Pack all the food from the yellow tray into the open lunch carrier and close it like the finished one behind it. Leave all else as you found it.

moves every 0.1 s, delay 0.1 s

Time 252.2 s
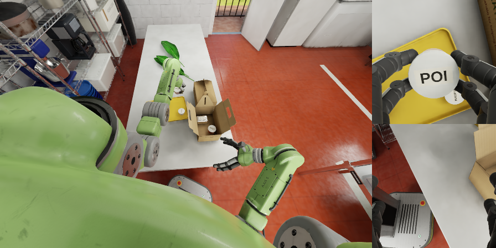C561 R546651289426564523536507593126t518426647i518574647m482574647r482426647e550632213 L489667412506596529596503473036t519526646i518474646m482473646r482527646e473609317

L536478480504516500500
L531484477502518501500
L527490472501518502500
L524494467501518502500
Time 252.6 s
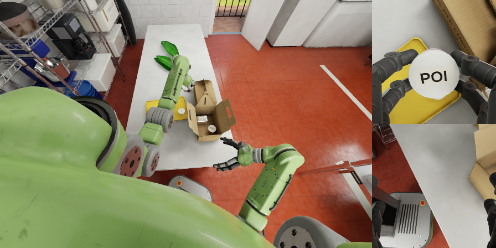C561 R546651289426564523536507593126t518426647i518574647m482574647r482426647e550632213 L505657405513593534587505451036t519526646i518474646m482473646r482527646e477610310

L523498462500519502500
L523499459500519502500
L522500458500518502500
L522500457500518502500
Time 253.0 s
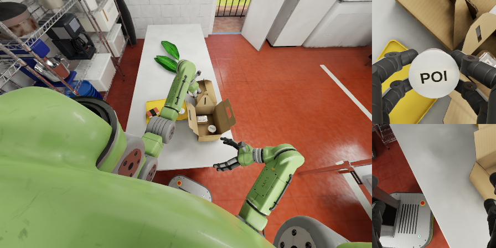C561 R546651289426564523536507593126t518426647i518574647m482574647r482426647e550632213 L515655390519593531570509429036t519526646i518474646m482473646r482527646e478614300

L522501458500519502500
L522502459500519502500
L520504460500518502500
L517506462500518502500e498509482
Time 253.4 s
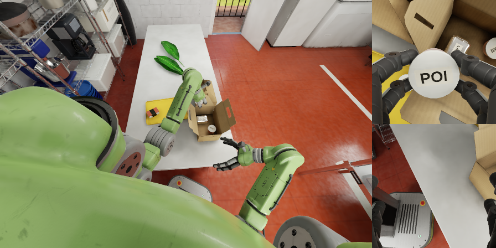C561 R546651289426564523536507593126t518426647i518574647m482574647r482426647e550632214 L525655372524594526548512413036t519526646i518474646m482473646r482527646e478617289

L515511464499518502500e498509485
L512515467497517503500e499506489
L509521469493514506500e503501495
L506526471490511509500e507500501
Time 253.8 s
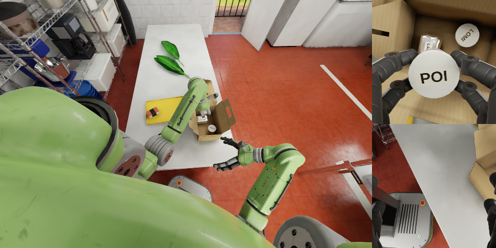C561 R547651289426564523536507593126t518426647i518574647m482574647r482426647e550632214 L532659357526595519523513404036t519526646i518474646m482473646r482527646e477620282

L503526477490509508500
L501522484492507506500
L499512491496504504500
L499504496
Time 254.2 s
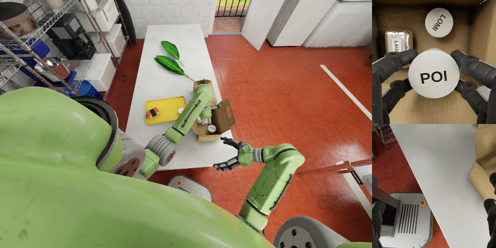C561 R546651289426564523536507593126t518426647i518574647m482574647r482426647e550632214 L534670347516599503508502400036t519526646i518474646m482473646r482527646e479620283

hold
L499499499
hold
hold
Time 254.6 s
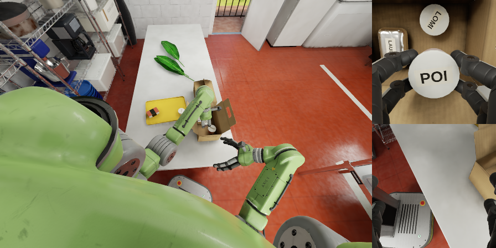C561 R547651289426564523536507593126t518426647i518574647m482574647r482426647e550632214 L534671346515599502507501400036t519526646i518474646m482473646r482527646e480620283

hold
L499500500
hold
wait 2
L499507499
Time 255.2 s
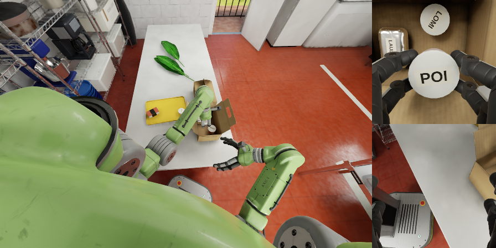C561 R546651289426564523536507593126t518426647i518574647m482574647r482426647e550632214 L534672346515599502507501400036t519526646i518474646m482473646r482527646e480620283

L498517499499499499500
L498527499
L498533499
L499535499
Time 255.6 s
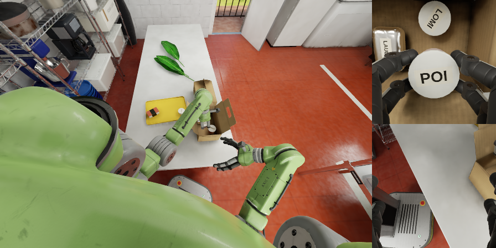C561 R546651289426564523536507593126t518426647i518574647m482574647r482426647e550632214 L533679346516599501508500400036t519526646i518474646m482473646r482527646e479623283

L499535499
L499530499
L499524499
L499519498
